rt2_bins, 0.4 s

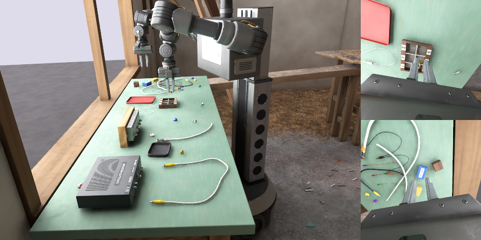R 374 -461 942, 0 0 -100, 93 -36 0, 24. L 343 -55 875, 0 1 -100, -91 41 0, 13. Base. Camera 775 1265 1294, -31 -87 -39, -93 36 -5

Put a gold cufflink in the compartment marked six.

0 128 128 128 128 128 128 200 126 112 127 129 128 134 254 128 128 128
